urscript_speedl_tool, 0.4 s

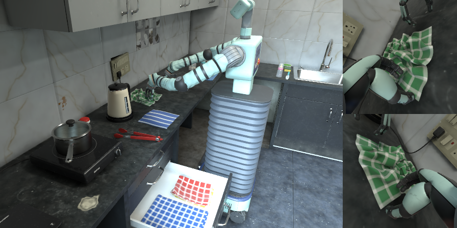R -66 715 1889, -3 100 -1, -98 -3 -20, 45, tips 13 11 104, 18 68 105, 3 68 105. L -140 715 1690, -1 100 4, 48 4 -88, 45, tips 13 -11 104, 18 -68 105, 3 -68 105. Base. Camera 1597, 1 45 89, 100 -2 0

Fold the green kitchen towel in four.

speedl(in_tool([0.002, 0.024, 0.075, -0.01, 0.00, 0.03]), a=5) # right
rq_move(113) # right
set_thumb([0.000, 0.000, 0.000]) # right
set_index([0.000, 0.000, 0.000]) # right
set_middle([0.000, 0.000, 0.000]) # right
speedl(in_tool([-0.018, -0.003, 0.074, 0.02, -0.01, -0.04]), a=5) # left
rq_move(113) # left
set_thumb([0.000, 0.000, 0.000]) # left
set_index([0.000, 0.000, 0.000]) # left
set_middle([0.000, 0.000, 0.000]) # left
set_base([0.000, 0.000, 0.000])
